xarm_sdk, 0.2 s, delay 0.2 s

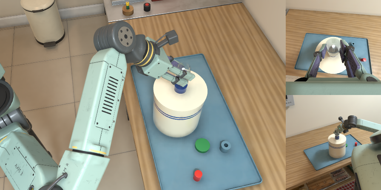R 682 210 250, 61 36 -71, 50 -86 0, 39. Camera 691 -310 853, -13 57 -81, 98 21 -1
arm.set_servo_cartesian([682.5, 210.4, 250.1, -179.8, -44.9, 30.0])
arm.set_gripper_position(274)

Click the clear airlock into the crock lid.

arm.set_servo_cartesian([682.5, 210.4, 244.1, -179.8, -44.9, 30.1])
arm.set_gripper_position(188)
